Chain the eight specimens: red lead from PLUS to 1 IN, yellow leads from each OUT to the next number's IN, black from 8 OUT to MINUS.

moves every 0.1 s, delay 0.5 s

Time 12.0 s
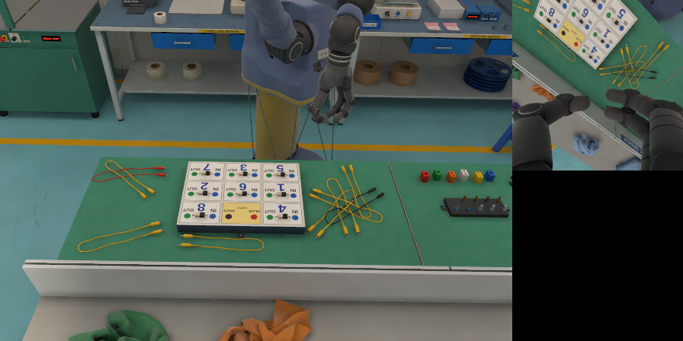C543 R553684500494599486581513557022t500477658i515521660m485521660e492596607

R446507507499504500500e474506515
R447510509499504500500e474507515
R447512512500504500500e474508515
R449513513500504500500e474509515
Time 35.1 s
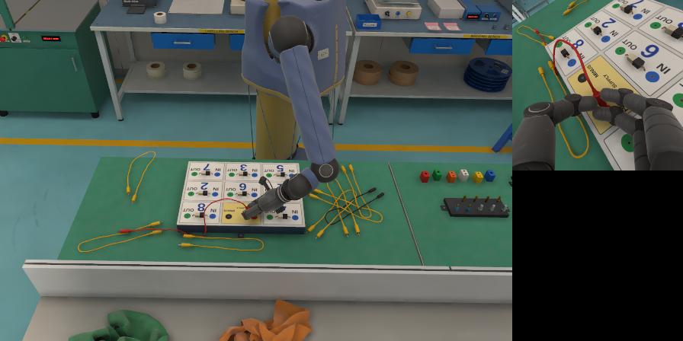C543 R499781495439575524560524576000t500488659i515512661m485503656e529640555

R503500501
R503498501
R503497501i500490494
R504497501i500491495
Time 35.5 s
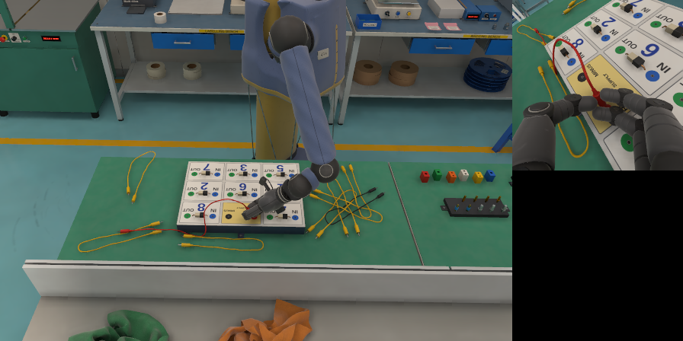C543 R500782494439575524560524577000t500488659i515512661m485503656e529640554

R505497501i500491494
R506497500
R506497500t500504498i500490494
R506497500t500505497i500490493m500499499
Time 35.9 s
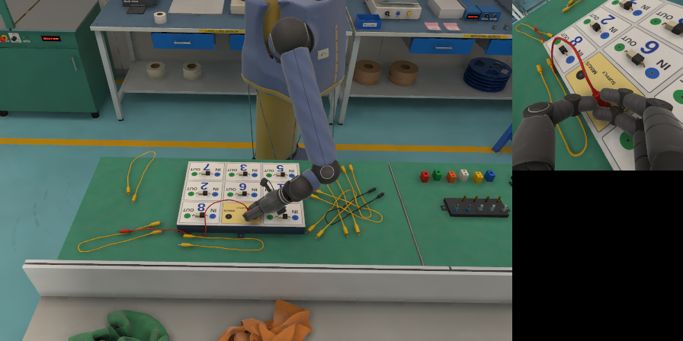C543 R501783494439575524560524577000t500488659i515512660m485503656e530641554

R505497500t500506497
R505498501
hold
hold
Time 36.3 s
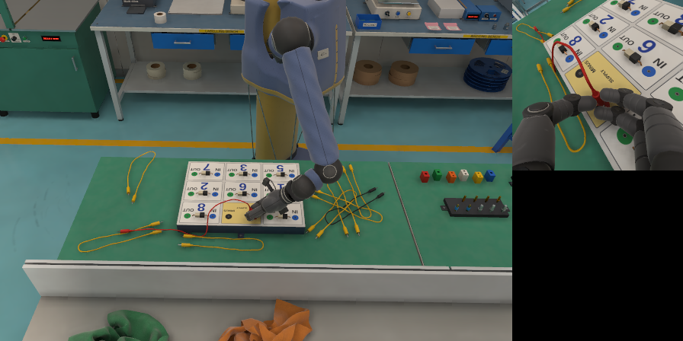C543 R503783494439575524560524577000t500487659i515512661m485505658e531641554

Rt500506497i500490494m500500501
R501498501t500507496
Rt500509495i500488493m500498500
R500498501499500498500t500515491i500483490m500493496
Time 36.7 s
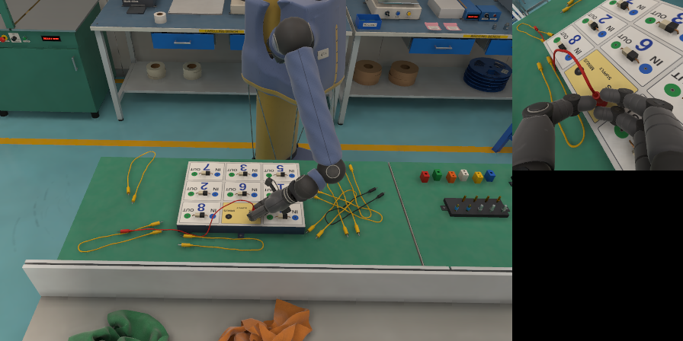C543 R505782494439575524559524577000t500486660i515513660m485505657e533641554

R500499501498500497500t500519487i500480487m500490494
R500500501498500496500i500479486m500492494
R500502501498499495500t500521486i500477486m500492496
R500504501498499495500m500493496
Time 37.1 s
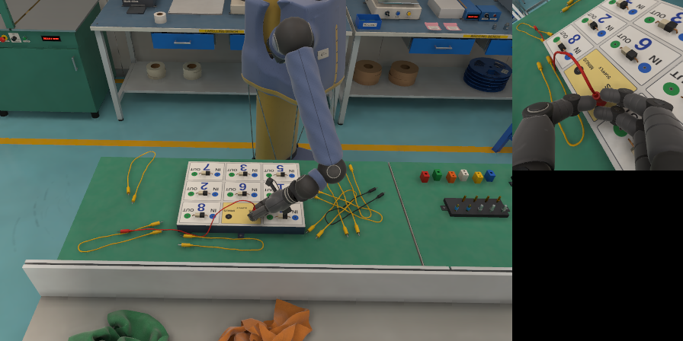C543 R505782494439575524560524577000t500486660i515513660m485504658e533641554

R500506502498500496500
R500506501499500497500
R499506501
R499507502
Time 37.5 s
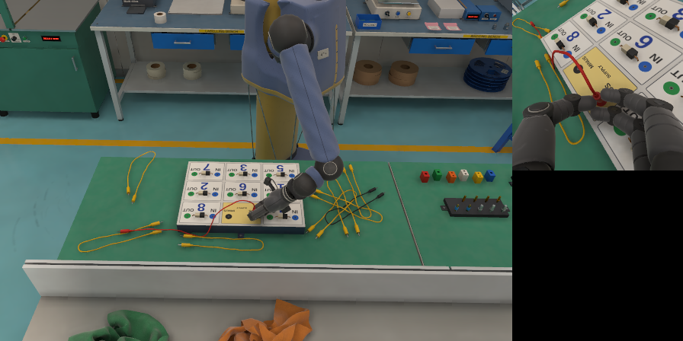C543 R505782494442579522561523576000t500487660i515513661m485500655e529640555

R499506502
R499505502t500521484i500479488
hold
hold
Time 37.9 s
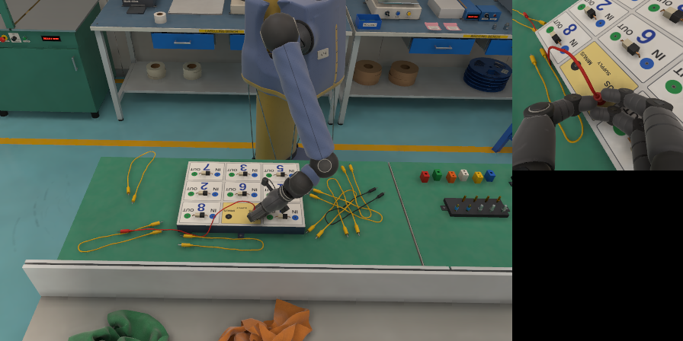C543 R505785494446582520561522576000t500488660i515514661m485499656e523639556

R499502502t500511493i500489495m500497498
R500498502t500500501i500499500m500499500
R500496502t500498500i500501500m500502500
R500495502t500497500i500503500m500503500
Rt500496500i500504500m500504500
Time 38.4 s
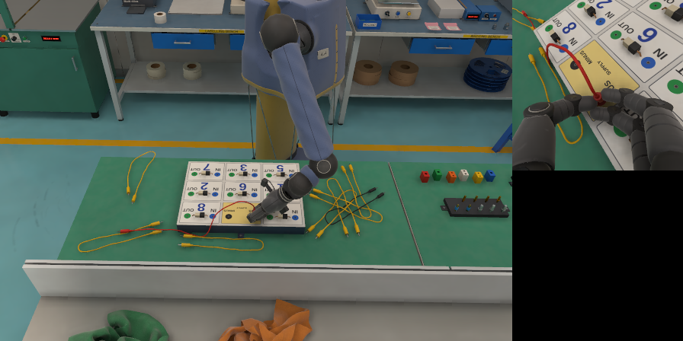C543 R505785494446582520561521576000t500488659i515514661m485499656e522640555

Rt500492500i500507499m500513502
Rt500490499i500508499m500518503
Rt500494499i500504499m500516503
Ri500501499m500510502
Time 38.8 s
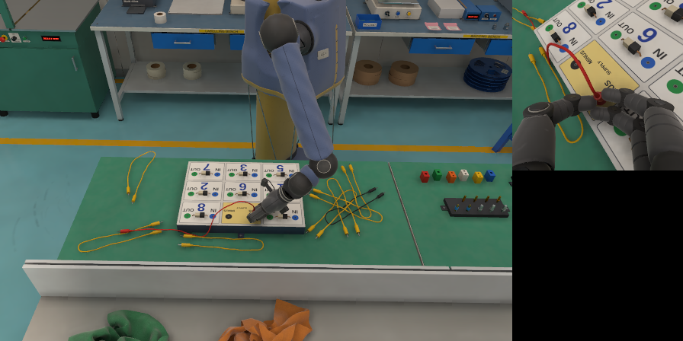C543 R505785494446582520561521576000t500486660i515515662m485500656e522639556

hold
R501497501m500502501
R505489500m500502501
R510479498
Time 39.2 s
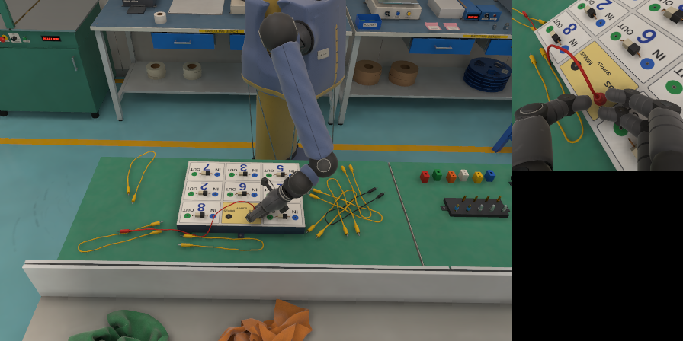C543 R505784494446582520561521576020t500477659i515523661m485517659e521639556

R511462497499501500500
R506449498497503501500
R487451500493510502500
R467462500489516503500e478488512
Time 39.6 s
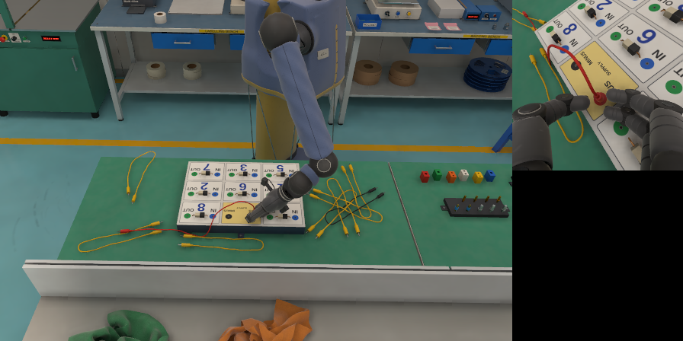C543 R505784494446582520561521576022t500477659i515522660m485521660e522639556

R452479499486520503500e466497509
R447490498484522504500
R447496499483524504500
R449498499481525504500e466505506
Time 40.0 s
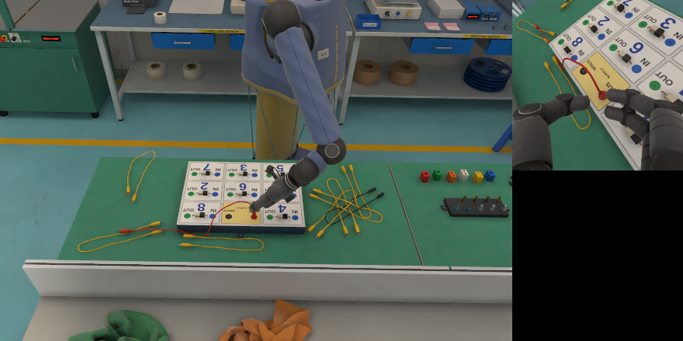C543 R508767492446582519564525573023t500477659i515522660m485522660e524630561

R450498500480526504500e473503507
R451497500480527504500e469507507
R451497499480528503500
R451499499480529503500e462514507
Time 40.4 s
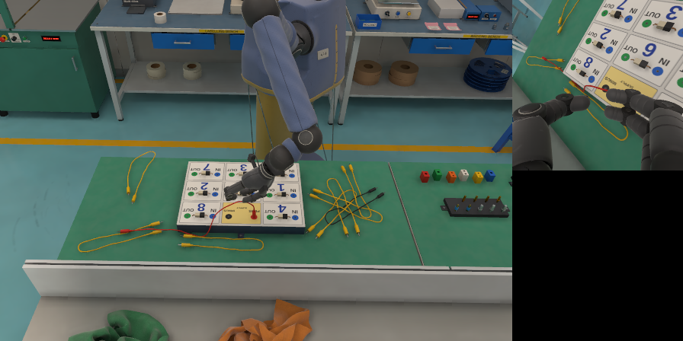C543 R487759491449584517581541542023t500477659i515522660m485522660e508626567

R452499500481529503500e475508507
R453498500481529502500e477507508
R454497499480529502500
R452497499480529502500
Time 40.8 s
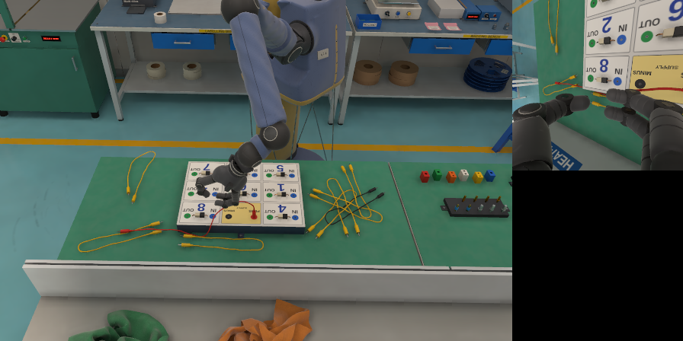C543 R465759490451586513586551492023t500477659i515522660m485522660e492626573

R451499499481528501500
R451500499482528500500
R452505500482528500500
R453512500483528500500
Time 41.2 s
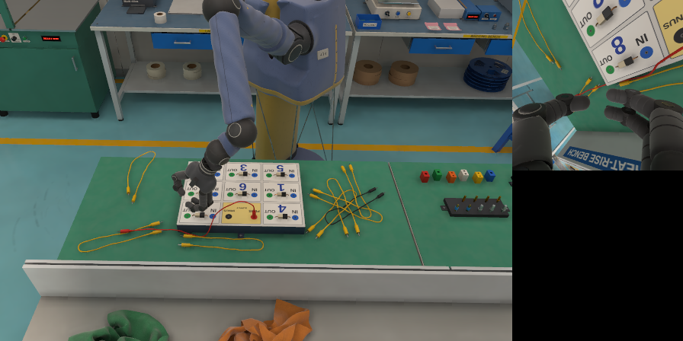C543 R443759488453588509569543442023t500477659i515522660m485522660e477629578

R456521499484526500500e474531501
R458528499484525500500e476533499
R460533499485523500500
R462537500487520499500
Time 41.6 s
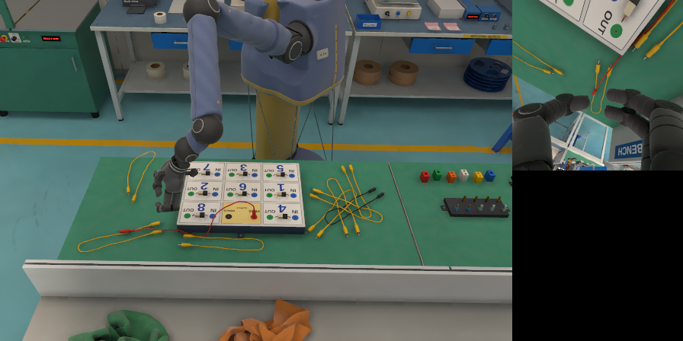C543 R422759487455589504535521409023t500477659i515522660m485522660e461636585

R468536500491515499500
R473532500494509500500
R484523500
R494513501499500501500
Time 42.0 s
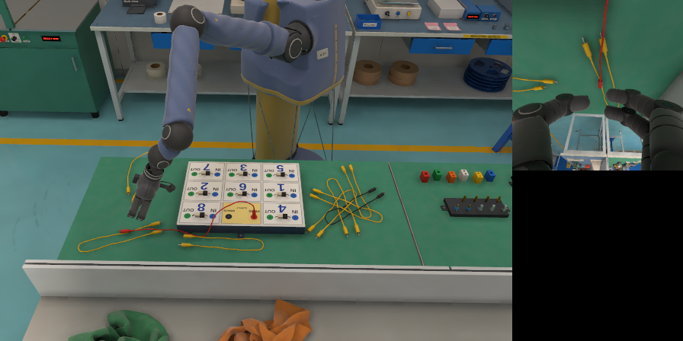C543 R402770486457590500495497400023t500477659i515522660m485522660e448647588

R499506502
hold
hold
hold
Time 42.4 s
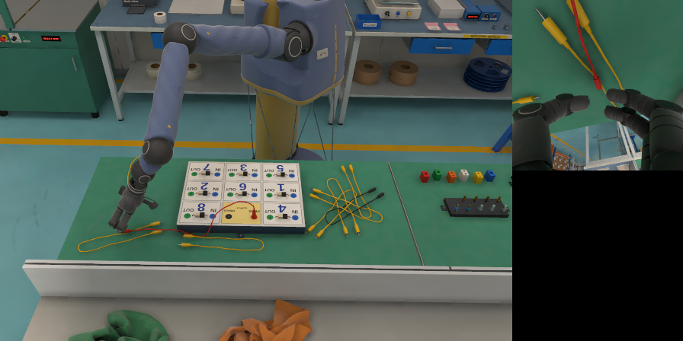C543 R388786485458591498474486404023t500477659i515522660m485522660e440660588

R501500501500500498500
R501503500500501496500
R501506500500502494500
R501507500500502493500
R502509500500501494500
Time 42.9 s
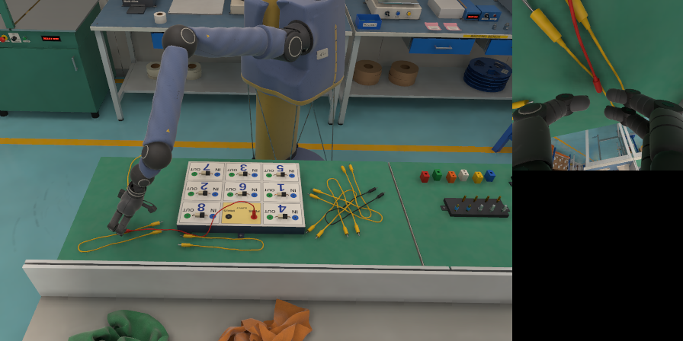C543 R387789485458591497475486404023t500477659i515522660m485522660e440663587

R502510500500501497500
R502507501
R501503501
R500500502
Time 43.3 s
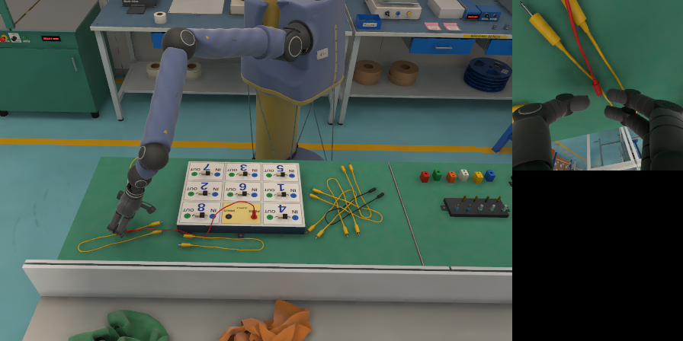C543 R388791485463593498472487405023t500477659i515522660m485522660e439665586

R500499502
hold
Rt500505500i500496500m500496500
Ri500495500m500495500
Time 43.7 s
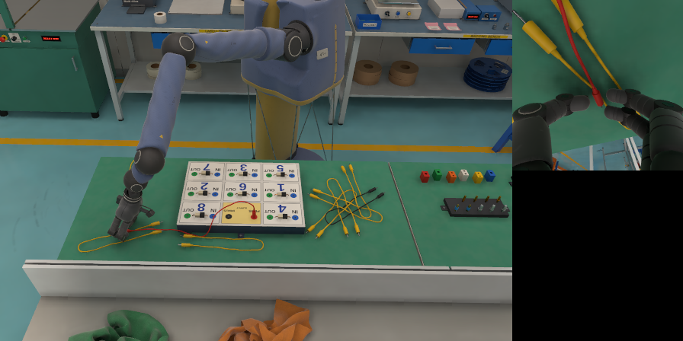C543 R389796484468595499470489405023t500477659i515522660m485522660e438669585

Rt500505500i500495500m500495500
Rt500504500i500495500m500495500
Ri500495500m500495500
Rt500503500i500495500m500495500
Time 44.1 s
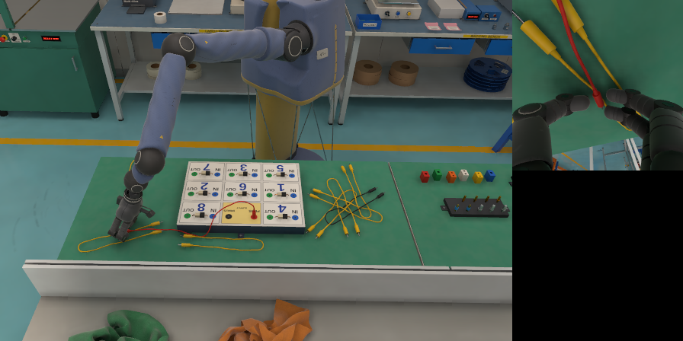C543 R389796484468595499470489405023t500477659i515522660m485522660e438669585

Rt500504500i500495500m500495500
Rt500504500i500495500m500495500
Rt500499499i500499500m500495500
Rt500502498i500498499m500499499
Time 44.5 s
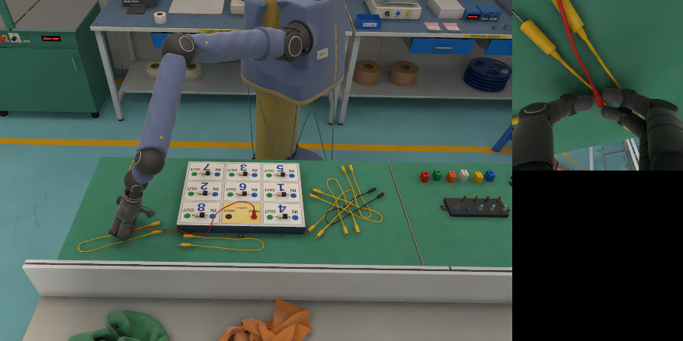C543 R389796484468595499470489405009t500483659i515515660m485515660e438669585

Rt500505496i500496497m500499498
Rt500508495i500495496m500498497
Ri500494497m500497498
Rt500507496i500492496m500497499
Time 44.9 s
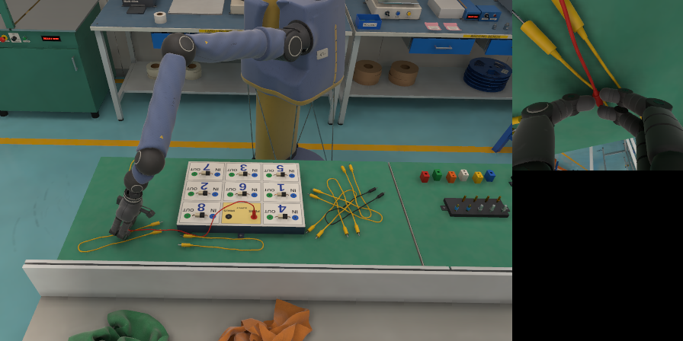C543 R389796484468595499470489405003t500485660i515512661m485510660e438669585

hold
Ri500491496
hold
R501497501t500508496i500490495m500499500
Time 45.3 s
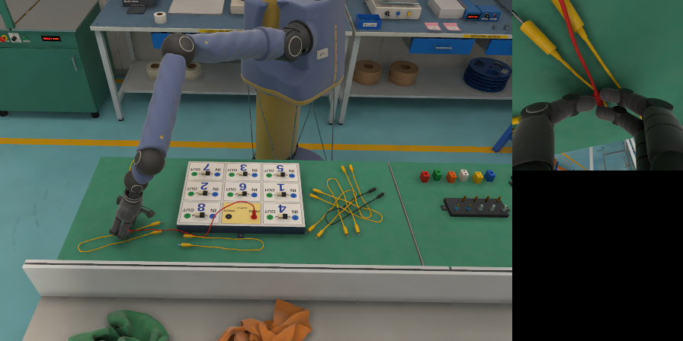C543 R389796484468595499470489405002t500486658i515513660m485507658e438669585

R501489502t500513492i500486493m500494497
R504478503t500511494i500488494m500496498
R516465507501498499500m500498500
R529456511504495499500t500509495m500499500e509475503
R536453513507493498500t500510494i500487493m500498499e514473501
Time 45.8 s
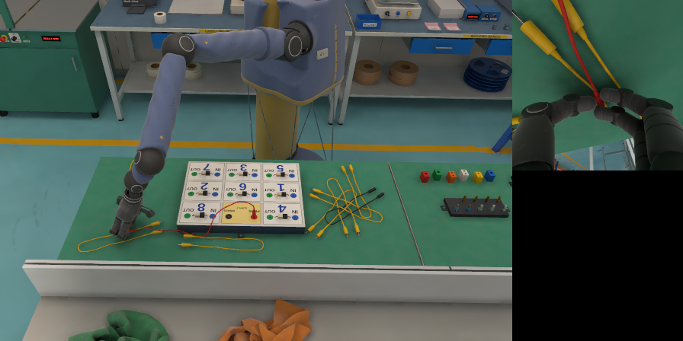C543 R389796484468595499470489405000t500487658i515513660m485505657e438669585

R540454514509491497500t500511493i500485492m500497498e516476497
R542457514510490496500t500512492m500496498e519477495
R544459515511489495500t500513491i500484491m500496497
R548469517512487495500
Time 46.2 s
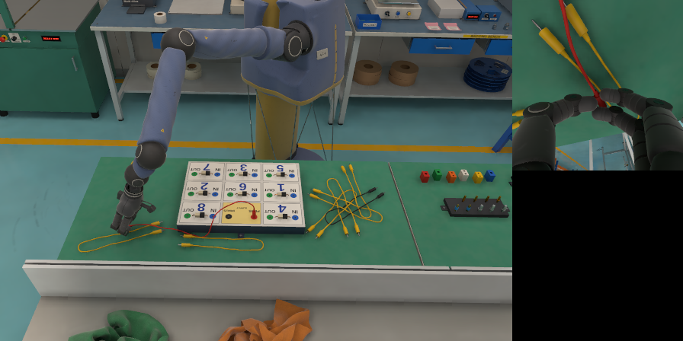C543 R392788485468595499471490405000t500488658i515512660m485502656e439663588

R553479519512487494500t500513492
R556488519513486493500
R556494519513485492500
R556498520513485492500e521497483
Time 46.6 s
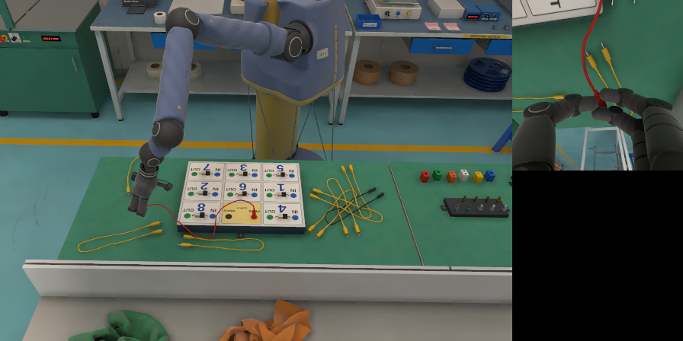C543 R409768491471595506484501401000t500489658i515512660m485502656e445648591

R556499520513485491500e523498481
R557499520513485490500e522500481
R556500519512485490500e525499480
R554500518512486489500e539488480
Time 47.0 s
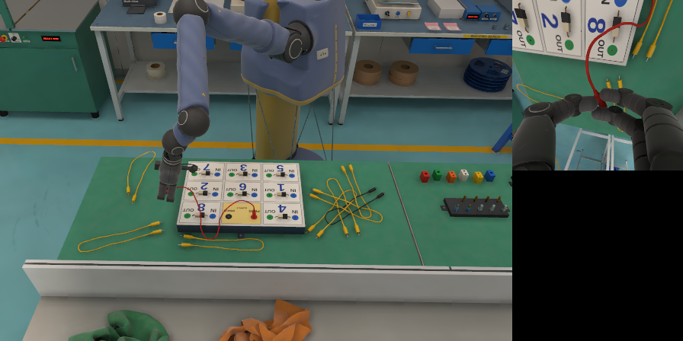C543 R432758499476596517506519402000t500489658i515512660m485501656e452639590

R553499518511486489500e555476481
R554498519511486489500e556477483
R556499520511486488500e542490484
R556500520510487487500e529500485
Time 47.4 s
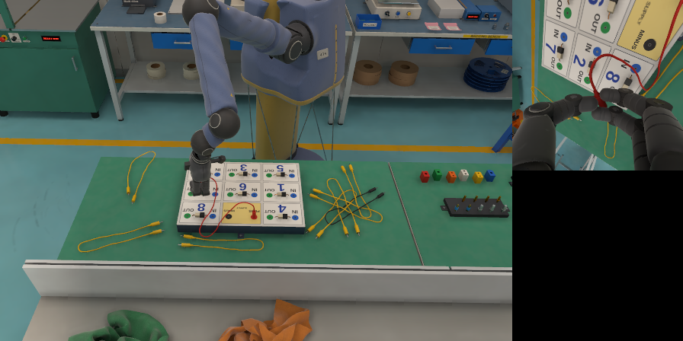C543 R457758507482594530531534411000t500489658i515512660m485501656e461635585

R555500520510487486500
R556499520510488487500t500512492i500483490
R558499520509489487500
R559500520508489487500
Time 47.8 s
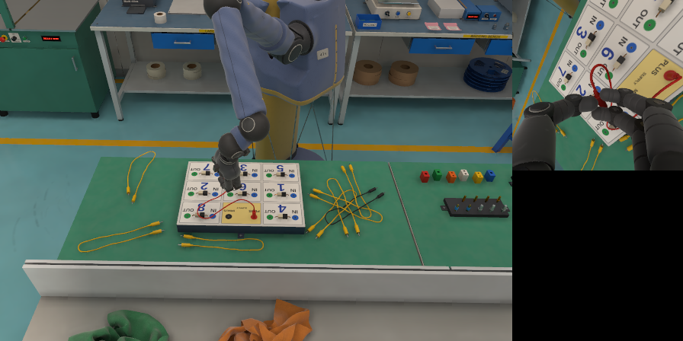C543 R480758515487590542554542427000t500489658i515512660m485501656e481625580

R558501520507490488500
R556509520507491489500e514513484
R553519518506493489500e510521480
R537529512505495491500e501531477
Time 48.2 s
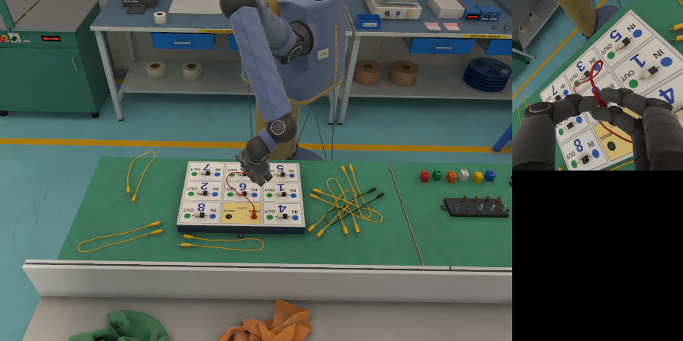C543 R505758523493585553575540447000t500489658i515512660m485501656e492623575

R519535505503497494500e493537476
R507530502502499496500e492532481
R502519502
R501507502
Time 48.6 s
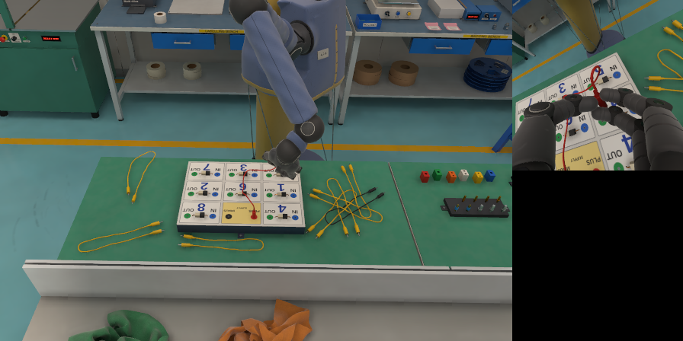C543 R531760532497579561588531464000t500489658i515512660m485501656e499625571

R500501502
hold
hold
hold
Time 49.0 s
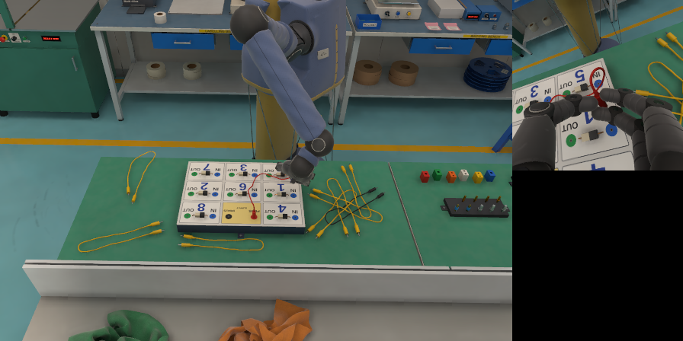C543 R541774535500575566592526471000t500489658i515512660m485501656e499637563

hold
hold
hold
R499499496
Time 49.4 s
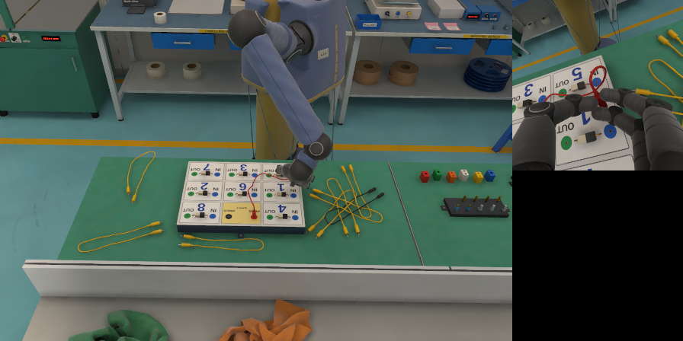C543 R542776535501575566592525471000t500489658i515512660m485501656e497639562

R498501490t500509495i500485491m500498499
R498503485t500508496i500486492m500499500
R497505484t500506496i500487492
R497507489t500506497i500488493m500501500
R498507495499500500500t500505497
R499504499
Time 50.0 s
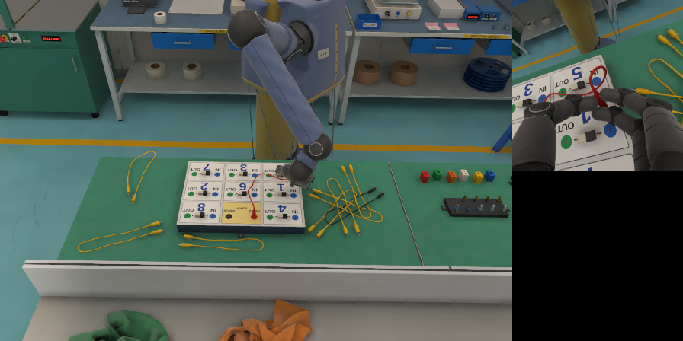C543 R541776534501575566592525471000t500489658i515512660m485501656e498639562

hold
Rt500505498m500501501
hold
Ri500489494
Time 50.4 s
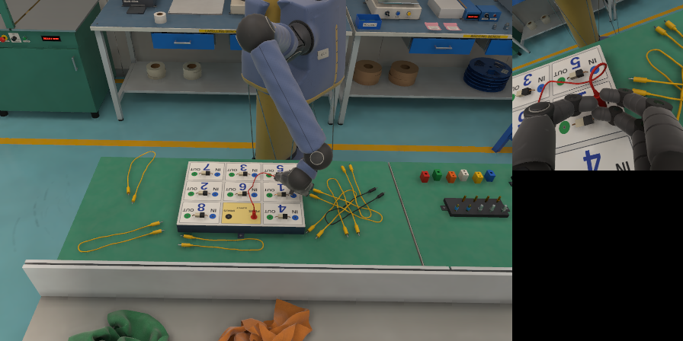C543 R540779527501575566592525471000t500489659i515512660m485502656e504641558

hold
Rt500504498
R500500501i500489493
R501503501
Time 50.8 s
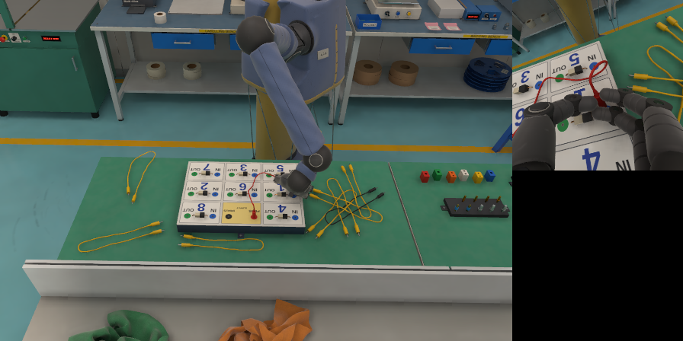C543 R540781527501576565592525471000t500488659i515512660m485502656e504642558

R501504500
R501502499
R501500499
R500499499
R500498498
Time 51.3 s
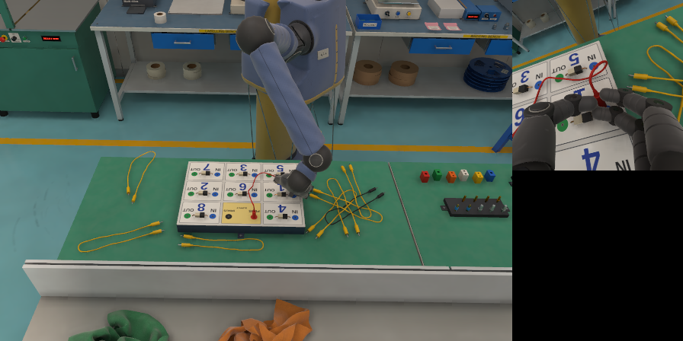C543 R540781526501576565592525471000t500488659i515512661m485502656e504642558

R501497497
R501497496
R501497495
R501497495
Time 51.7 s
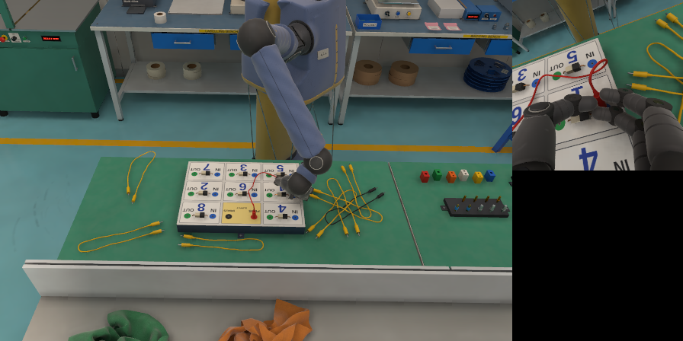C543 R540782526501576565592525471000t500488659i515512661m485502656e505644557

R501497495
R500498495
R500498496
hold
